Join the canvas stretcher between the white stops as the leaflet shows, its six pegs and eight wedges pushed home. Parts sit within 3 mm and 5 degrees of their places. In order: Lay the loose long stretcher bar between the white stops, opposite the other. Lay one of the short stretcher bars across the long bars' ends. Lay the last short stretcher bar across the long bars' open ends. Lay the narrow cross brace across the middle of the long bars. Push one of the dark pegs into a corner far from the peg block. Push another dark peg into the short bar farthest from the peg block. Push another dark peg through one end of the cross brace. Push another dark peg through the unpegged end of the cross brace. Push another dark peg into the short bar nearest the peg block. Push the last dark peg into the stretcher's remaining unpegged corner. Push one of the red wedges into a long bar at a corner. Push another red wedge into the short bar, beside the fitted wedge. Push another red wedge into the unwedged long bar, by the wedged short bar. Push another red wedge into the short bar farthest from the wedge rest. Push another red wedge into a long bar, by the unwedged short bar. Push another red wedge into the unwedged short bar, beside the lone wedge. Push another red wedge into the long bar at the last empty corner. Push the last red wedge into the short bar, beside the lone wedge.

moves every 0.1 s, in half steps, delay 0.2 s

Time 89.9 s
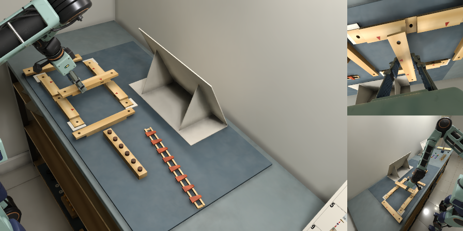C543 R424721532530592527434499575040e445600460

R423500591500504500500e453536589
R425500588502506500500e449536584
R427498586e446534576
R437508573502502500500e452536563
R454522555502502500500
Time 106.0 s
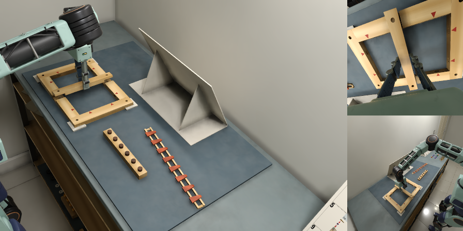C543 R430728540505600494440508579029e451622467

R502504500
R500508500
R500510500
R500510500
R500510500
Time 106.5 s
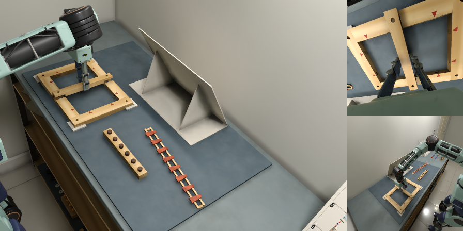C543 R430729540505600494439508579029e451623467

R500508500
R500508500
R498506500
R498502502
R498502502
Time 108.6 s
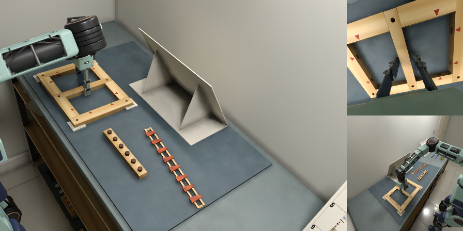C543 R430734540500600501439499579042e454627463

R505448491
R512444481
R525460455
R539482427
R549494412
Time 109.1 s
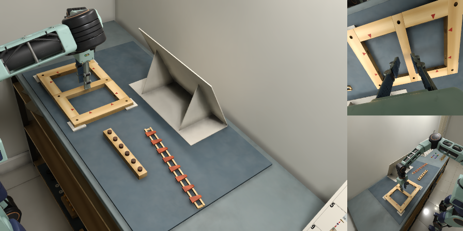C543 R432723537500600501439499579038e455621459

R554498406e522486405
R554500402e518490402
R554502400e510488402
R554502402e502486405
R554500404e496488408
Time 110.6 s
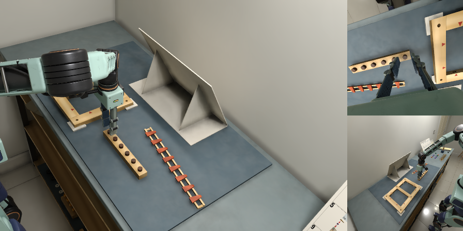C543 R465725478500600501439499579038e457612401

R500510500500500500490e506516499
R500520500e508520503
R500520500
R500514502
hold
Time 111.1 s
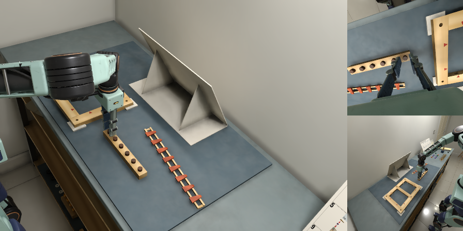C543 R465728478500600501439499579028e458614401

R500502500
hold
hold
R500500500500500500482
hold
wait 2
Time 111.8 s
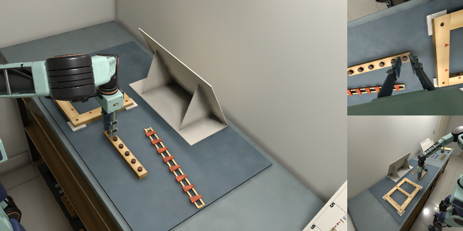C543 R465729479500600501439499579028e458615402

hold
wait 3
R500482500
R500464502
R496450515
R489448531
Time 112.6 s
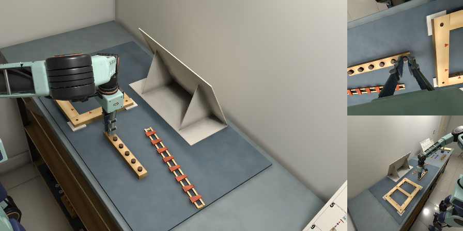C543 R465728479500600501439499579015e458614402

R479466565
R470486592e517508581
R465498608e518518597
R462500613e513520603
R462502611
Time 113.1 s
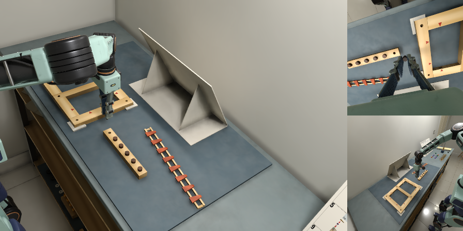C543 R461717492500600501439500579015e458610412

R462500613
R464500612
R462500613
R462500613
R462500615
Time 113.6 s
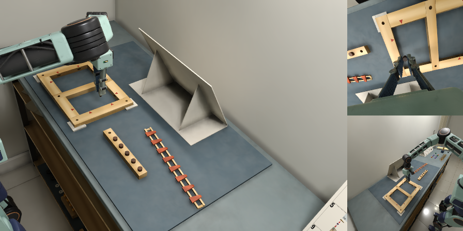C543 R449717526500600500439500579015e458616447

R464500612
R464500611
R464500612
R464500612
R464500611
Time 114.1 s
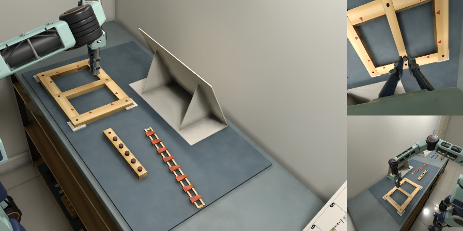C543 R438717557499600500439500579015e446625475

R465500606
R471508590
R479516569
R488524541
R498526518
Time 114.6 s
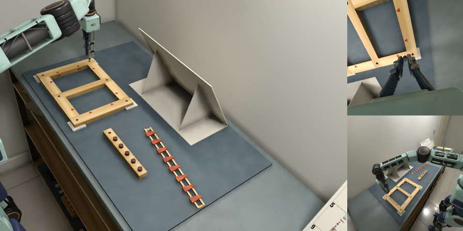C543 R429718582499600499439500580015e428635495

R502518504
hold
R502500500
hold
hold
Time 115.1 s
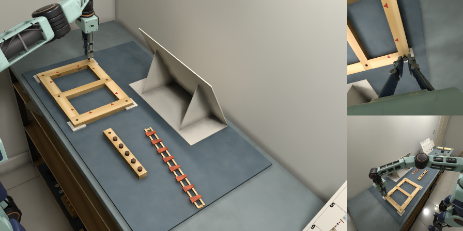C543 R427723588500600501439499579015e421640500

hold
R500506500
R500510500
R500512500
R500512500
R500512500
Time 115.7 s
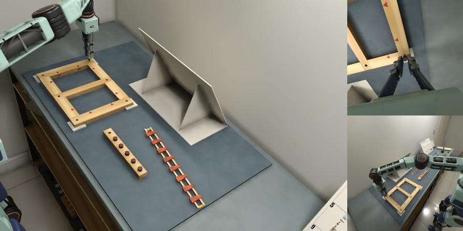C543 R428724588500600501439499579015e421641500

R500510500
R500510500
R500510500
R500512500
R500512500
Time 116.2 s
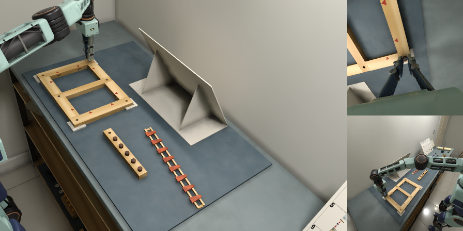C543 R428727588500600501439499579015e420643501

R500510500
hold
hold
R500502500500500500513
hold
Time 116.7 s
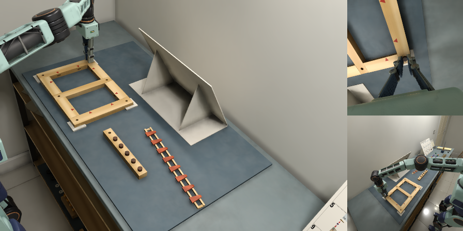C543 R428730588500600501439499579015e420644501

R500500500
hold
hold
hold
R502484498
R505466491
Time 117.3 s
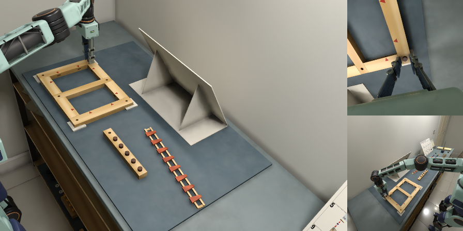C543 R428730588500600501439499579028e420644501

R513462466
R523470437
R535484412
R541496393
R542500385e584466401
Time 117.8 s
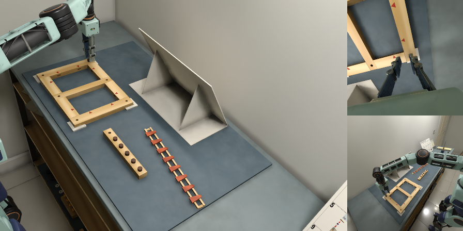C543 R431722578500600501439499579028e436633488

R542500383
R542500385
R540500385
R542500385
R542500387
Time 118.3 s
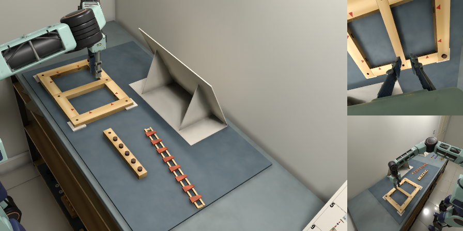C543 R442722550501600502439499579028e452624466

R540500387
R540500387e519484399
R540500387
R542500387
R542500387
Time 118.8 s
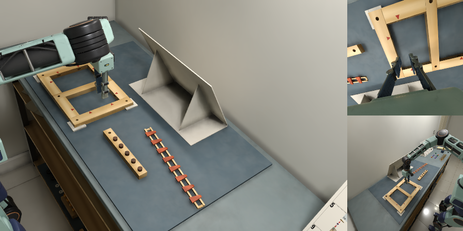C543 R453722519500600502439499579028e460617437

R540500389
R538500389
R537500395e482494409
R533502410
R526506425
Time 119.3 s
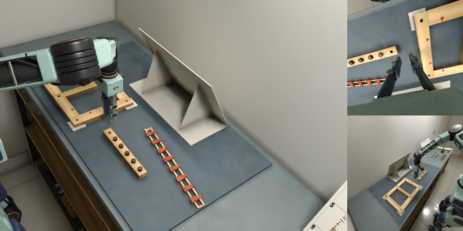C543 R466722485500600502439499579028e457611404

R517512452
R509516475
R505512489
R502504496
hold
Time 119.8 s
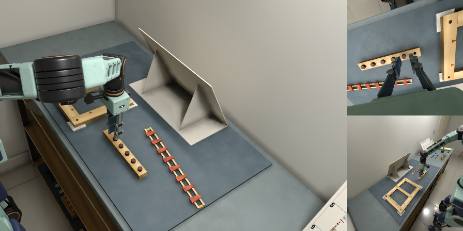C543 R471724471500600501439499579028e455611395

hold
R500512500
R500522502
R500520502
R500512500
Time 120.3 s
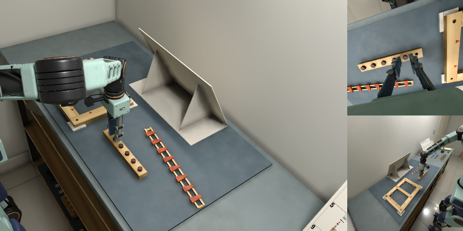C543 R471727471500600501439499579028e456613395

R500506500
hold
hold
hold
R500500500500500500481
hold
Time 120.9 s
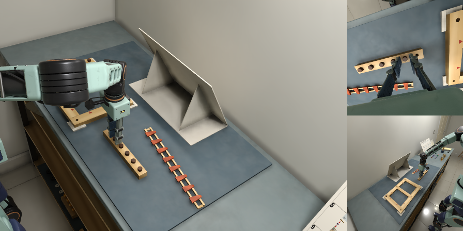C543 R471729471500600501439499579028e456614396

hold
hold
hold
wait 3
R500482500
R498462502
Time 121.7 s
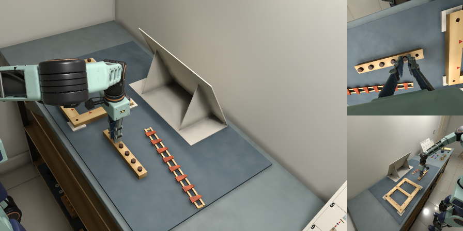C543 R471729471500600501439499579015e456614396

R487448511
R471448527e491474511
R449466552e504482536
R429490572e513488563
R416500583e517496581
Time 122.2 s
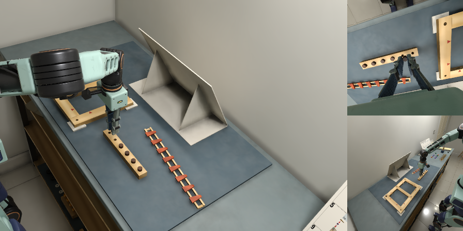C543 R468719474501600501439499579015e454608396

R413500588
R415500586
R413500588
R415500586e502510594
R415500586
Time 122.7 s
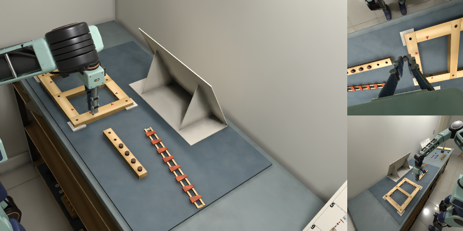C543 R444718498501600500439500579015e457606424

R415500586
R415500586
R413500586
R413500586e470522598
R415500586
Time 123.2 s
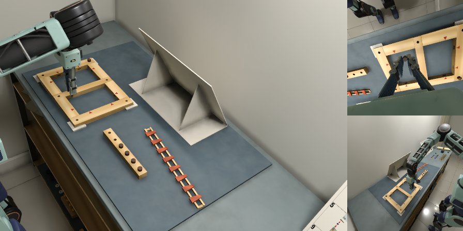C543 R419718522500600500439500579015e452609453

R415500586
R415500586
R416500583
R431508568
R449518552
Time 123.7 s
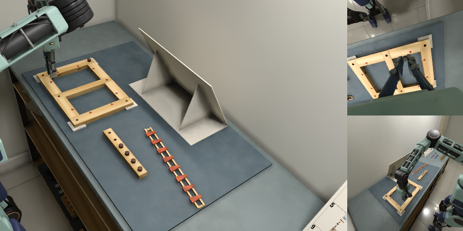C543 R397718543500600500439500579015e442614475

R469528531
R487528513
R498518502
hold
hold
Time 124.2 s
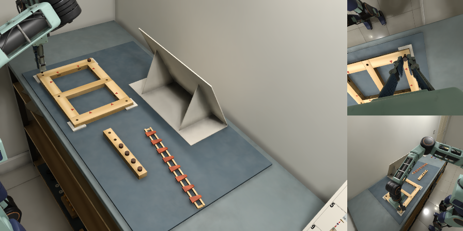C543 R385723555500600500439500579015e432620488

hold
hold
R500504500
R500508500
R500510500
R500510500e504514502
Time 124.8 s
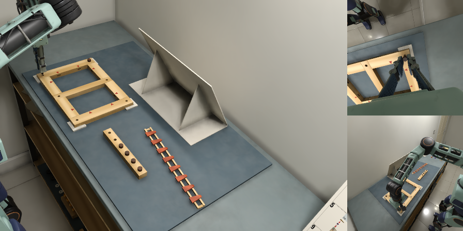C543 R385724555500600500439499579015e433620488

R500512500e504514502
R500512500
R500512500
R500512500
R500510500
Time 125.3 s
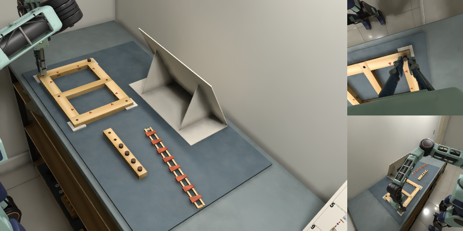C543 R385727555500600500439500579015e433623488

R500510500
R500508500
hold
hold
R500502500500500500513
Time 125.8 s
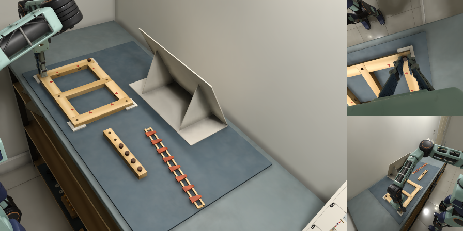C543 R385729555500600500439500579015e433624489

hold
hold
hold
hold
hold
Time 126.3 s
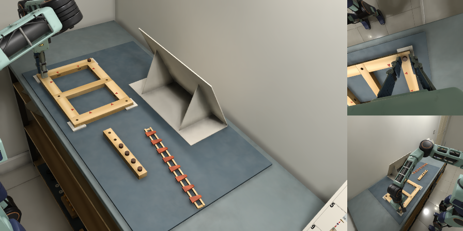C543 R385729555500600500439499579028e433624489

hold
R502484498
R509466491
R529462471
R553472450
R571486430
R582496417
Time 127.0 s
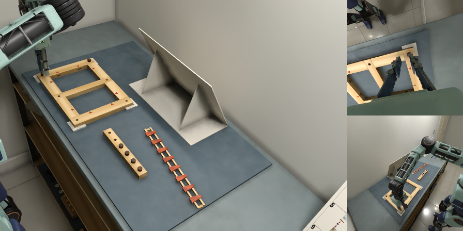C543 R392723549500600501439499579028e438618482

R585500412e556480407
R587500412e550482404
R585500412e542482403
R587500410e537486397
R587500412
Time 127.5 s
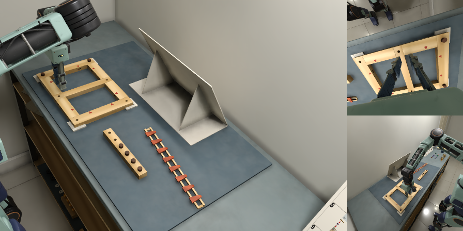C543 R413722528500600501439499579028e450613461

R587500412
R587500410
R587500412
R585500412e502496401
R585500412e498500402
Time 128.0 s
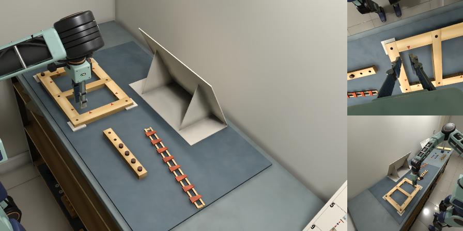C543 R437722503500600501439499579028e458608432

R585500412e492500408
R585500412e487500415
R585500414e484502423
R584500417e482506429
R571502428
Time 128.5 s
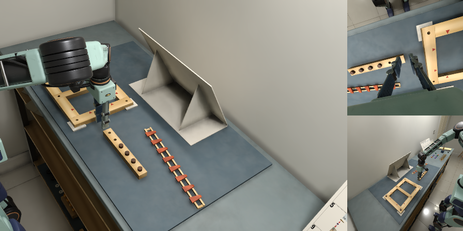C543 R461722479500600501439499579028e456607405

R556506442
R538512460
R522516478
R509512493
hold
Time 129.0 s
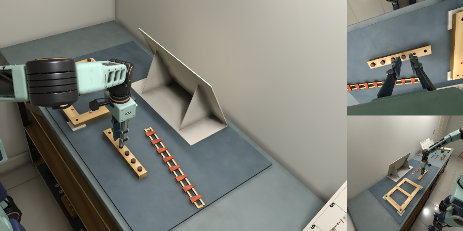C543 R477724463500600501439499579028e453610390

R500500500
hold
R500502500
R500510500
R500520500
R500520500
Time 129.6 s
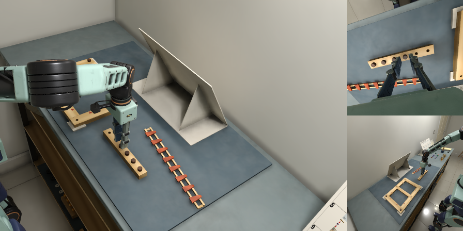C543 R478725463500600501439500579028e453610390

R500514500
hold
hold
hold
R500500500500500500482
hold
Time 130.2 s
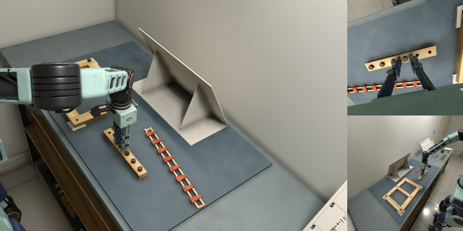C543 R478729463500600501439500579028e454613391

hold
hold
hold
hold
R500500500500500500495
R500500500500500500504
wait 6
R500484500
R500466502
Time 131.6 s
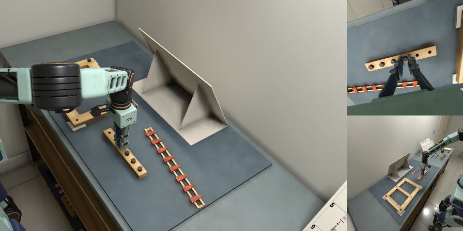C543 R478729463500600501439500579015e454613391

R497450512
R491448529
R484464560e510490537
R477486587e525506564
R475498603e529510583
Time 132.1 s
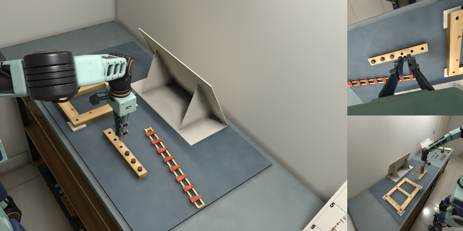C543 R476718470500600501439499579015e453607394

R472502610e526514590
R472500610e520514592
R472500610e516516591
R472500610e512522591
R470500610e504520594
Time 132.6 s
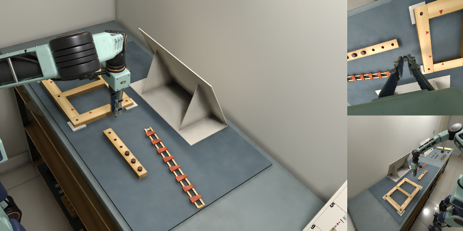C543 R468717499500600500439500579015e459611420

R470500612e498520597
R470500610
R472500610
R472500610
R471500608
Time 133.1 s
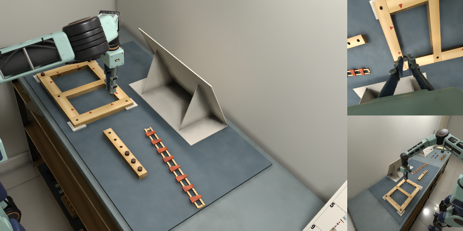C543 R459717530499600500439500579015e458617447

R473502601
R479510583
R485520562
R492526535
R498526514
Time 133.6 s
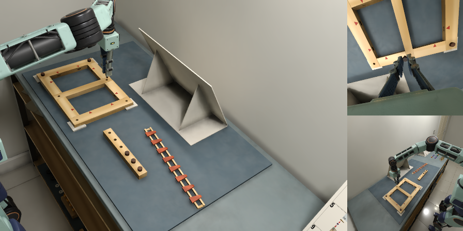C543 R452720554499600500439500579015e450626470

R500516502
hold
hold
hold
hold
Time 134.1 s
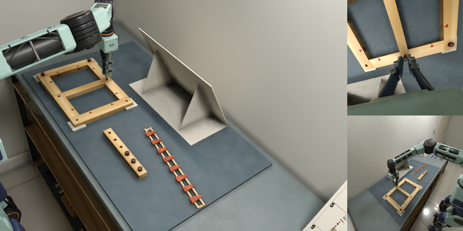C543 R452723556500600501439499579015e450628471

R500504502
R500508502
R500512500
R500512500
R500510500
R500510500
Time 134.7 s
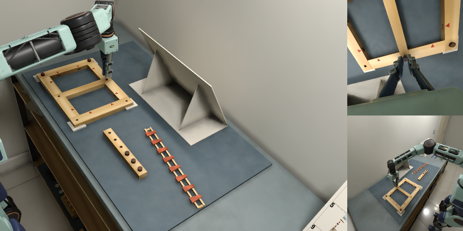C543 R452725556500600501439499579015e450629472

R500512500
R500512500
R500512500
R500510500
R498508500
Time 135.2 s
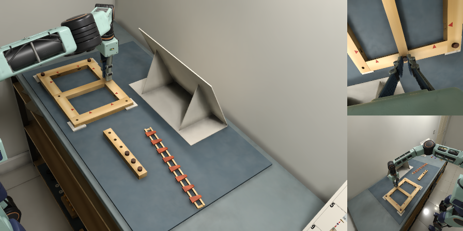C543 R452729556500600501439499579015e450631472

hold
hold
R500502500
R500502500500500500513
hold
hold
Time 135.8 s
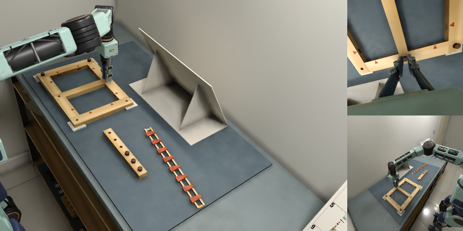C543 R452729556500600501439499579015e450631472

hold
hold
hold
R502484498
R503468492
R511464469
